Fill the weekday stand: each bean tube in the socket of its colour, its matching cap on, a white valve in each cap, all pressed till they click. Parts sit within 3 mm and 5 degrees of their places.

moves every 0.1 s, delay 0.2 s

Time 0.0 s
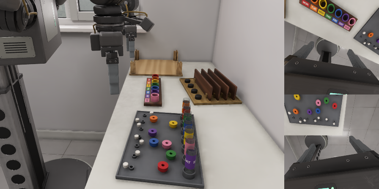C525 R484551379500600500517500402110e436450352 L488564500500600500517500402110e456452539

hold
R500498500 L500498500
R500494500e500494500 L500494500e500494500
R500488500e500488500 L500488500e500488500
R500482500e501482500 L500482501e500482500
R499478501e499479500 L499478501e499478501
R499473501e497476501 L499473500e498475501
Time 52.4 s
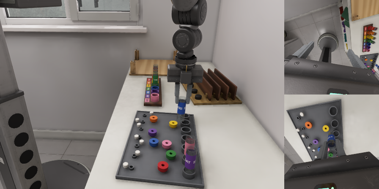C525 R535586427500600500600500494026e514462403 L427517573500600500586500448110e376406574

R487497555
R487497555
R487498555
R488498555
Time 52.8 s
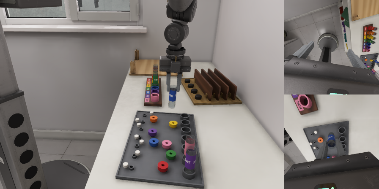C525 R530585450500600500600500494026e518470410 L427517573500600500586500448110e376406574

R488497555e513520533
R488497554e512520536
R488497555e511521540
R487498554e510520543
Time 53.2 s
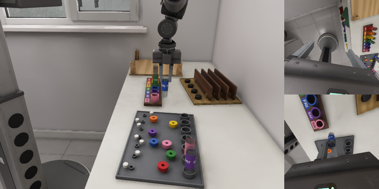C525 R525583473500600500600500494026e523478423 L427517573500600500585500448110e377406574

R488497554e508518545
R489498551
R490502541
R493506530
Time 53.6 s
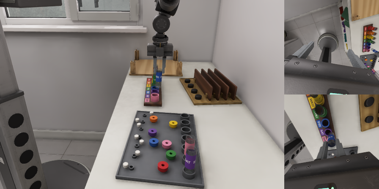C525 R520583495500600500600500494026e526487441 L427517573500600500586500448110e377406574

R496507516
R498506507
R499504501
hold
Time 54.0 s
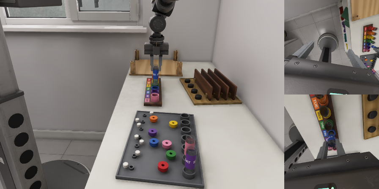C525 R518585504500600500600500494026e526490449 L427517573500600500585500448110e377406574

hold
hold
R500502499
R500506498
R500510498
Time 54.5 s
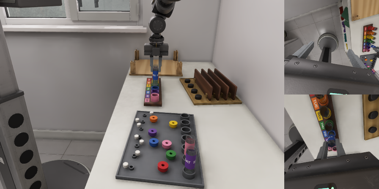C525 R518586504500600500600500494026e526491449 L427517573500600500586500448110e377406574

R500512499500499500500
R500513500
R500514499
R499514499
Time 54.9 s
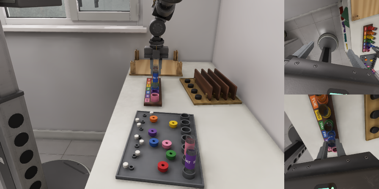C525 R518590503500600500600500494026e525493450 L427517573500600500586500448110e377406575

R500513499
R500512499
R500511499
R500510499
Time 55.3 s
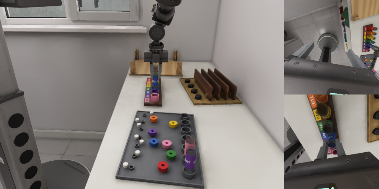C525 R518595503500600500600500494026e524495451 L427517573500600500586500448110e377406575

R500512499
R500514499
R501516499
R501517499
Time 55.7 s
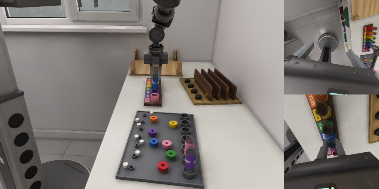C525 R518596503501600500600499494026e524496451 L426517573500600500586500448110e377406575

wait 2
R501512499
R501507499
R501504499
R501501499500500500515
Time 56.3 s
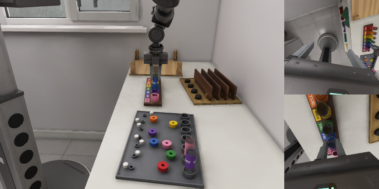C525 R518596503500600500600500494026e524496451 L426517573500600500585500448110e377406575

R500500499
hold
hold
R500498500
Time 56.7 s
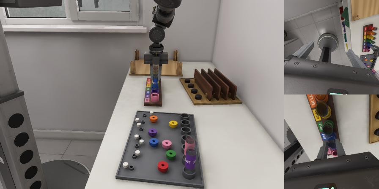C525 R518596503500600500600500494037e524496450 L427517573500600500586500448110e376406574

R500491500
R500483499
R501475493
R502473483499500500503
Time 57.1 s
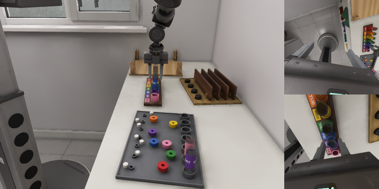C525 R518593503500600500600500494041e525494450 L427517573500600500586500448110e377406574

R504482468
R505492454499500501500
R506499445498500501500
R506501445498500500500
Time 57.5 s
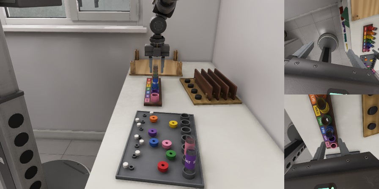C525 R519585493501600499600499494044e525487438 L427517573500600500586500448110e377406574

R506502446498500500500
R506501446498500500500
R507501446498500500500
R507501446498500500500
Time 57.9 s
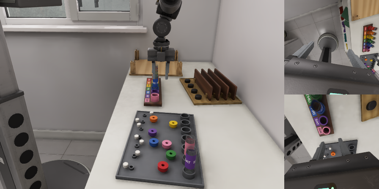C525 R522585470500600497600500494044e522479421 L427517573500600500585500448110e377406574

R507501445497500501500
R507501446
R506501446498500500500
R506501445497500500500
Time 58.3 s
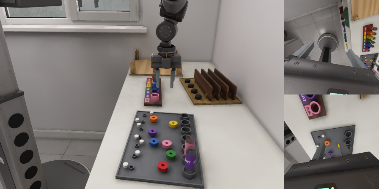C525 R525586448499600493600500495044e518470410 L427517573500600500586500448110e377406575

R506501447497500500500
R506501446497500500500e491486485
R506501445
R507501447498501500500
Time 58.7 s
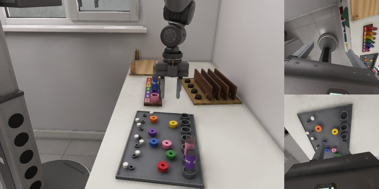C525 R528586425499599489600500495044e514462404 L427517573500600500586500448110e377406574

R506501445497500500500
R506501446497500500500
R506501446
R507501446498500500500
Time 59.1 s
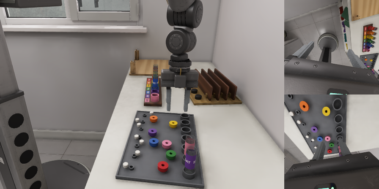C525 R531587402499599486600500495044e512459401 L427517573500600500586500448110e376406574

R507501445
R506502448498500500500
R505505456
R504508468
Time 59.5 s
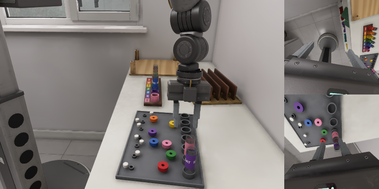C525 R534587380499599484600500494044e512461401 L427517573500600500586500448110e376406574

R502508482
R501507493
hold
R499501499
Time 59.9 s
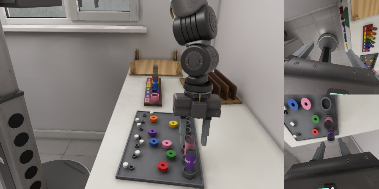C525 R535590368499599483600500494044e514466403 L427517573500600500586500448110e376406574

hold
hold
R500505500
R500510500
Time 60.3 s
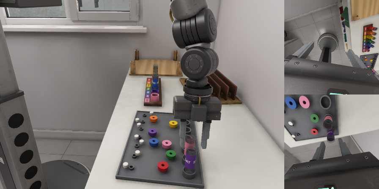C525 R535591368499598483600500494044e514467403 L427517573500600500586500448110e376406574

R499514501
R499513500
R499510500
R500506499
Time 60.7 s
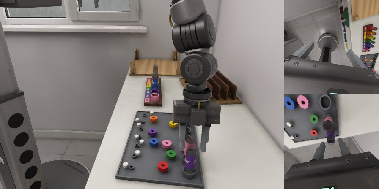C525 R535595368499598483600500494044e515472405 L427517573500600500585500448110e376406574

hold
hold
hold
R500500500500500500460
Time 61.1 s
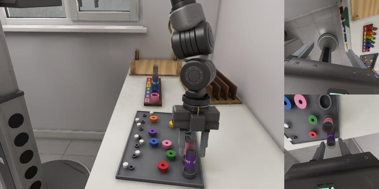C525 R535598368499598483600500494044e515474405 L427517573500600500586500448110e376406574

R500500500500500500460
R499500500500500500460
R499499500500500500463
hold
hold
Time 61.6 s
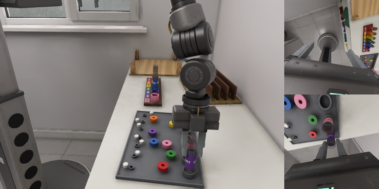C525 R535598368499598483600500494026e515474405 L427517573500600500586500448110e376406574

R500497500
R500491500
R500479501
R500464502e494462489 Le500499500
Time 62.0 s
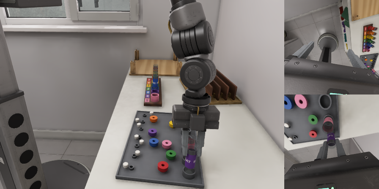C525 R535596367499598483600500494026e515472405 L427517573500600500586500448110e376406574

R498453506e491451488
R497450514500500500500
R496457527
R494471540
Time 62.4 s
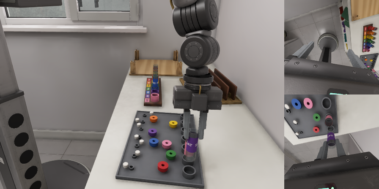C525 R535579370499598482600500494026e511454400 L427517573500600500585500448110e377405574

R493485550
R493496553
R493502554
R493505554
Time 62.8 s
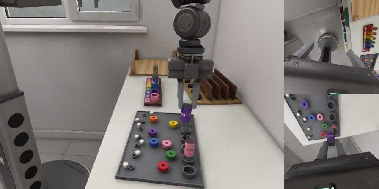C525 R532571389499598482600500494026e509444400 L427517573500600500586500448110e377405574

R492506554
R492506554
R492506555
R493506555
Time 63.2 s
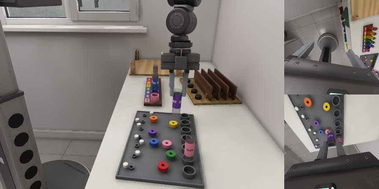C525 R529573412499598483600500494026e512449402 L427517573500600500586500448110e377405574

R492507555
R492507554
R493506554
R493506554
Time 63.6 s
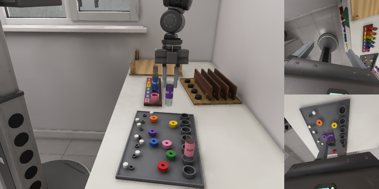C525 R525576435499598483600500494026e516461407 L427517573500600500586500448110e377405574

R492506554
R492507555
R492507554
R492506554e510532544
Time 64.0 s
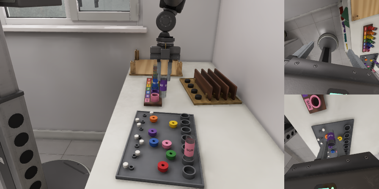C525 R522578457499599483600500494026e521479418 L427517573500600500586500448110e377405574

R492506554e510523549
R493506555e510514554
R493508548e507508550
R494510539e505503543
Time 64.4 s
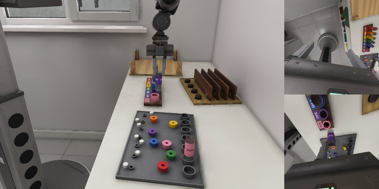C525 R519581480499598482600500494026e525489438 L427517573500600500585500448110e377406574

R496511524e502502529
R498509512e501500515
R499506503e500501506
Re500500501
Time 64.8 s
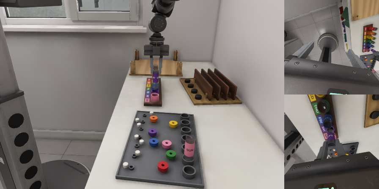C525 R517585492499598482600500494026e526490451 L427517573500600500586500448110e377405574

hold
hold
hold
R500502499
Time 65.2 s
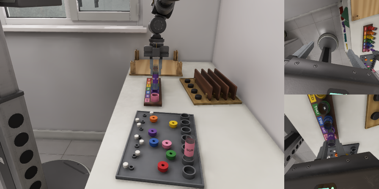C525 R517586492499598483600500494026e526490452 L427517573500600500586500448110e377405574

R500506497e501498501
R500511497e501498504
R500513499
R500514501
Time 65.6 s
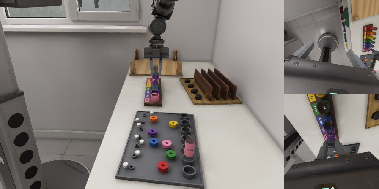C525 R517588491499598482600500494026e526490452 L427517573500600500586500448110e377406574

R500516500
R500516500
R500514499
R500513499
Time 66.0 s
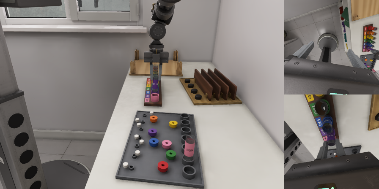C525 R517594491499598483600500494026e525493454 L427517573500600500586500448110e377406574

R500512499
R500513499
R500516499
R501517499
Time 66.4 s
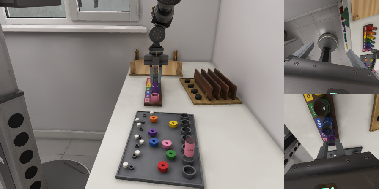C525 R517596491500598483600499494026e525494454 L426517573500600500586500448110e377406574

hold
hold
R501512499
R501507499
R501504499
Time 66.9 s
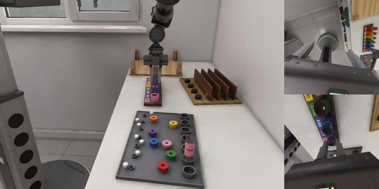C525 R517596491500598483600499494026e525494454 L426517573500600500585500448110e377406574

R501501499500500500515
R500500499
hold
hold
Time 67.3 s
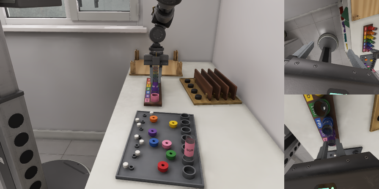C525 R517596491499598483600500494028e525494454 L427517573500600500586500448110e377406574

R500498500
R500491500
R500483499
R501476493
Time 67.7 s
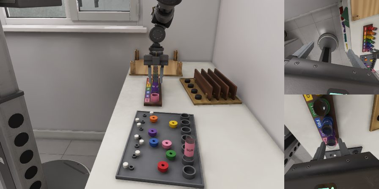C525 R517595491499598483600500494041e525493453 L427517573500600500586500448110e377406574

R502474483500500500503e504480481
R505482467501500500500e502478467
R507493454
R509500447502500501500
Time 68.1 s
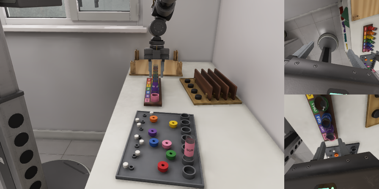C525 R518585487500599483600499494041e527486445 L427517573500600500586500448110e377405574

R509502446503500500500
R509502445503500500500
R509501447503500500500
R508501448503500500500
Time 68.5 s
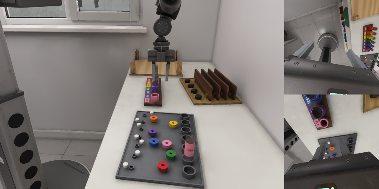C525 R522585464499599486600500494044e523478424 L427517573500600500585500448110e377406574

R508502447503500500500
R509502447503500500500
R510501446503500500500
R509501447503500499500
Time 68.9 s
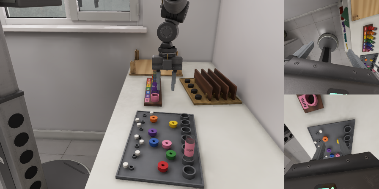C525 R526586442499600490600500494044e517469408 L427517573500600500586500448110e377406574

R509501446503500499500
R508501447503500500500e488486483
R508502446503500500500e489491485
R509502448e492493490
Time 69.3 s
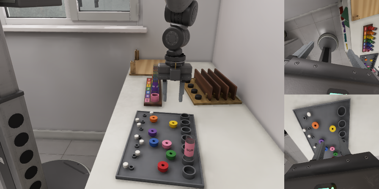C525 R530587420500600494600500494044e512461400 L427517573500600500586500448110e377406574

R509501447502500499500
R508502446502500500500
R508502448502500500500
R508506457
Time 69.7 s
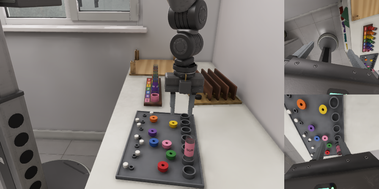C525 R534587398500600498600500494044e510459397 L427517573500600500586500448110e377406574

R505509469
R503509483e507513509
R501507493e506508508
Re504504504
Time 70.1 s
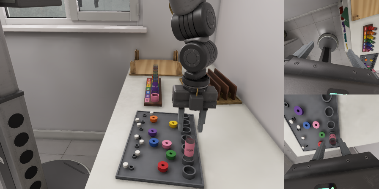C525 R537590381500600499600500494044e512464400 L427517573500600500586500448110e377405574

hold
hold
R499500500501500500500
hold
